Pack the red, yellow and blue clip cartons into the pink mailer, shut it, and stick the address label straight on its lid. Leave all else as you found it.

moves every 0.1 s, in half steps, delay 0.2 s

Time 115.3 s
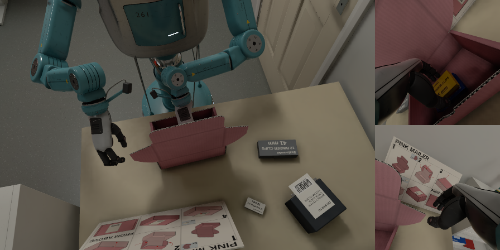C563 R440673319521597491489493401030t515524624i521569626m504570626e378661384 L486715351515599504479500598061t515491624i521415626m504416625e537675411

L508390498491500501500t500489500i500511500m500512500
L513382495487500501500t500499500i500502500m500501500e513452471
L518378492486500499500t501493499i500505499m500502499
L519376493485500497500t500498500i500504500m500503500
L518376494483500498500t500497500e512438477
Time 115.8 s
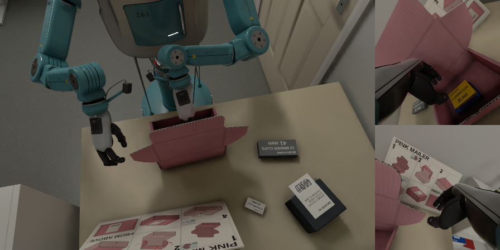C563 R440673319521597491489493401030t515524624i521569626m504570626e378662384 L488686350514599496479507597039t515480624i521426626m504427625e539663404

L518378492484502500500t500495499i500504499m500502500e524416474
L520384486484502500500t500499500i500501500e534398478
L521396476483502503500e537394488
L521424453483500507500e537412499
L522456434485502511500e529452506
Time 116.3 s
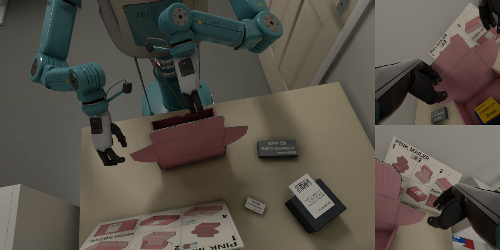C563 R440673319521597491489493401030t515524624i521569626m504570626e378662384 L493657348515597482480521596028t516474624i521432625m504431625e544647399

L517480434487502510500e515486505
L513492451491502508500
L506498474
L502500492
hold
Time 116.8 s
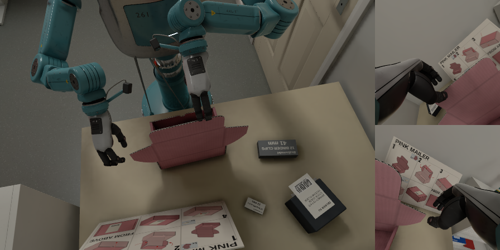C563 R440673319521597491489493401030t515524624i521569626m504570626e378661384 L497645333507595470479531593030t515475624i521431626m504431625e550635399

hold
L500516500
L499530498498500501500
L499536498
L500536500
